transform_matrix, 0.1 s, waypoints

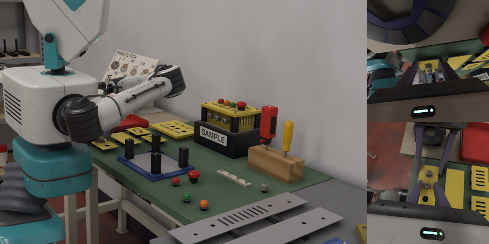R 317 241 40, -2 50 -86, 100 4 0, 39. L 314 306 23, 2 -71 -71, 100 3 0, 69. Base. Camera -399 -1337 598, 55 79 -27, 83 -56 3
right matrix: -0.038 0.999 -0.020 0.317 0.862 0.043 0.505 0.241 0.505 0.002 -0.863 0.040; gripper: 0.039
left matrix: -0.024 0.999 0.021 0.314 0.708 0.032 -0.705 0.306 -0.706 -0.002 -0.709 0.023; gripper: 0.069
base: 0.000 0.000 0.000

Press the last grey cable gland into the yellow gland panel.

right matrix: -0.036 0.999 -0.023 0.317 0.864 0.043 0.502 0.242 0.503 -0.002 -0.864 0.040
left matrix: -0.034 0.999 0.029 0.314 0.706 0.044 -0.707 0.306 -0.707 -0.004 -0.707 0.023; gripper: 0.059
